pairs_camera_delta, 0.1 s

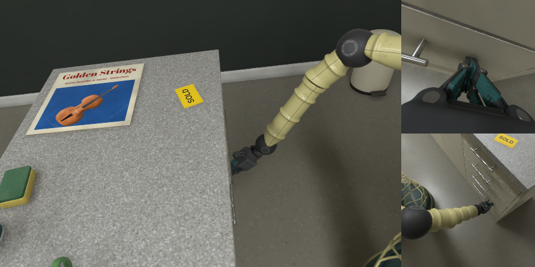R 125 172 1383, -61 56 57, 0 -72 70, 0. Camera 1295, -13 -70 -71

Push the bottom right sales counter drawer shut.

position x=+3 y=-2 z=-2 rotation rx=+0.0 ry=-0.1 rz=+0.0
